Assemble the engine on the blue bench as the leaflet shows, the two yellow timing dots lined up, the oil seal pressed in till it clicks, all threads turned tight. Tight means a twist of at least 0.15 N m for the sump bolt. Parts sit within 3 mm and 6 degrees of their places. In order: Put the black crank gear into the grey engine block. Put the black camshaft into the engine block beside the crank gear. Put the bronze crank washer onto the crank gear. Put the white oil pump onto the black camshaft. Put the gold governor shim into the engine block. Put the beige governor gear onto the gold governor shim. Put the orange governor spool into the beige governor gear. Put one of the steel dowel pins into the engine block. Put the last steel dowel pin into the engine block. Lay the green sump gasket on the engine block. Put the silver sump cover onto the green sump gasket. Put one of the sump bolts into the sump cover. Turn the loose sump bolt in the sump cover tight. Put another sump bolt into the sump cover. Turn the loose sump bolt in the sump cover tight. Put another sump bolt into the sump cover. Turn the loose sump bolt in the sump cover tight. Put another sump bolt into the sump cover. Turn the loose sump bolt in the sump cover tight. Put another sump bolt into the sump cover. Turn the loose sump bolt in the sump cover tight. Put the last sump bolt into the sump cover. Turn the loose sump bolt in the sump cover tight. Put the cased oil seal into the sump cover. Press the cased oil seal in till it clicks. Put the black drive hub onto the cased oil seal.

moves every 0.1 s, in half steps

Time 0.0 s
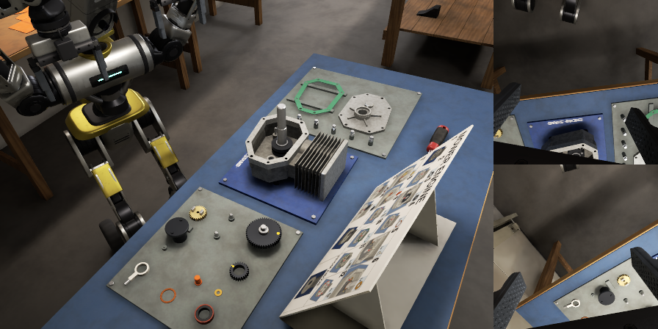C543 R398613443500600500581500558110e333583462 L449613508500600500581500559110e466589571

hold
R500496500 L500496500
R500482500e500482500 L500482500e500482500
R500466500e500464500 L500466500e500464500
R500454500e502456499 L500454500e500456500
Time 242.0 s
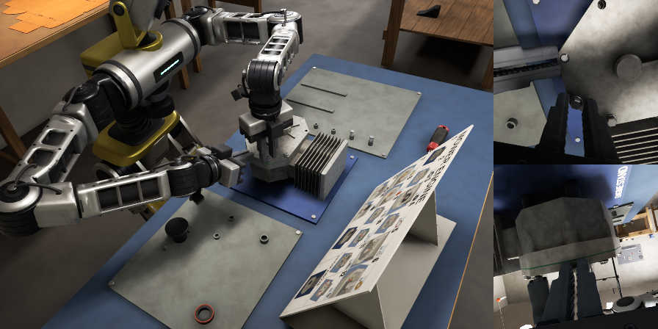C543 R488661434561537570425500566005e388626370 L499659429500600499581501559016e515614499

L501498502500380500500
L500500500500380500500
L500500500501380502500
L500500500501380502500
L502500501500380500500
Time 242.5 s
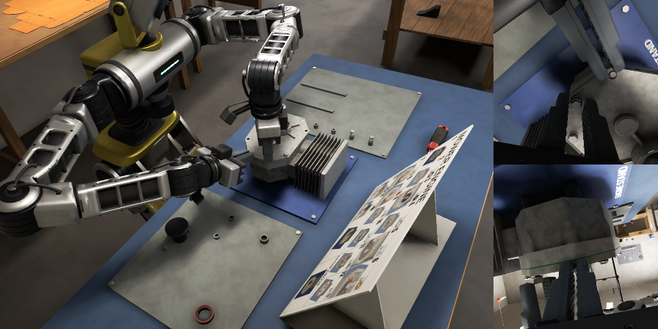C543 R488661434561537570425500566005e388626370 L499659429500600500481500598016e514612499

L500500500500380500500
L500500500500380500500
L500500500500380500500
L502500501500380500500
L502500501500380500500
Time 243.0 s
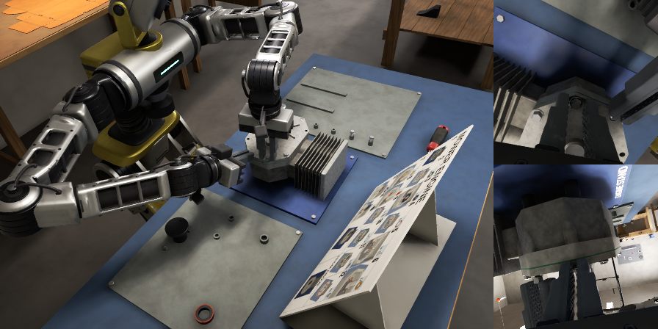C543 R488661434561537569425500566005e388626370 L499659429500600500403500526016e514609499

L500500500498380501500
L500500500498380501500
L501500502501380502500
L500500500501380502500
L500500500500380500500
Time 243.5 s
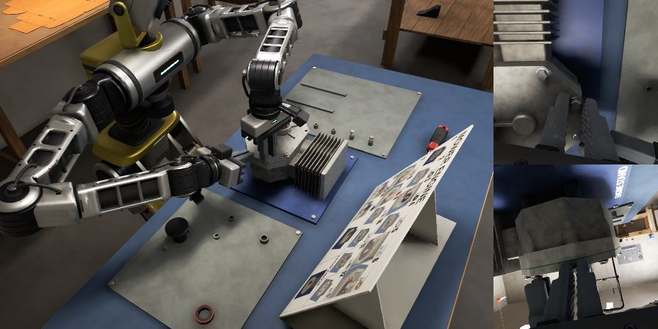C543 R488661434561537570425500566005e388626370 L499659429500600499435499424016e513606500

L501500502500380500500
L500500500500380500500
L502500499501380502500e492478500
L502500499501406502500
L501498502500454500500
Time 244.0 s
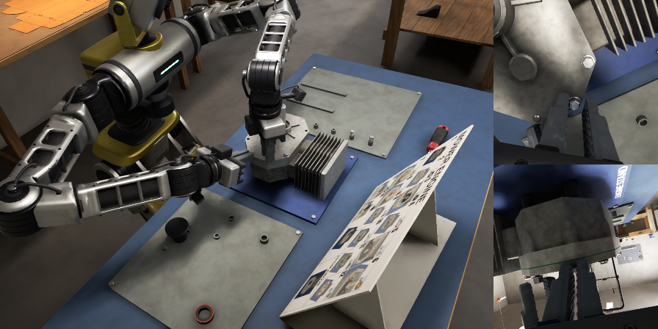C543 R488661434561537570425500566005e389626370 L499659428500600499534500406016e512601500

L501500502
hold
hold
hold
L500500500500500500484
hold
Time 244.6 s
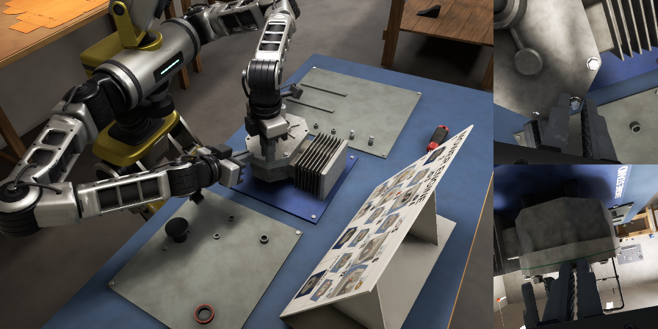C543 R488661434561537569425500566005e389626370 L499659429500600500539500408009e511601500

hold
hold
L500500500500506500500
L500500500500532500500
L500500500500564500500
L500500500500592500500
